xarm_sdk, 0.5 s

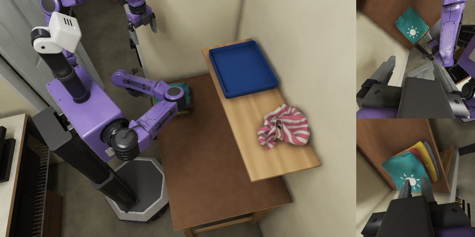R 350 78 169, 46 -26 -85, -59 63 -51, 26. L 425 92 530, 0 -1 -100, -100 -5 0, 94. Base. Camera 23 -701 1223, 28 44 -85, 76 -64 -8
right.set_servo_cartesian([350.1, 78.5, 169.3, -149.3, 7.8, -132.5])
right.set_gripper_position(233)
left.set_servo_cartesian([424.6, 91.7, 530.4, 180.0, -0.4, -87.1])
left.set_gripper_position(850)
base.move(0.0, 0.0, 0.0)

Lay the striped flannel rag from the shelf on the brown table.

right.set_servo_cartesian([356.3, 39.8, 216.3, -159.8, 12.1, -154.1])
left.set_servo_cartesian([424.5, 91.6, 530.3, 180.0, -0.4, -87.3])
